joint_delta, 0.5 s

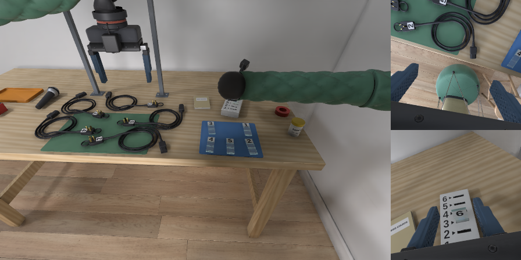R joints 93 45 -97 119 -151 91 97, 828 -196 110, 81 -31 -50, -36 -93 0, 52. L joints 111 49 -88 120 111 -98 72, 619 168 265, 0 0 -100, 0 -100 0, 110. Torso joints 484. Camera 147 -2 473, 77 -2 -64, -3 -100 0

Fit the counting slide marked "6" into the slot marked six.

R486498478485477479515490 L503499502498503497500500 T496
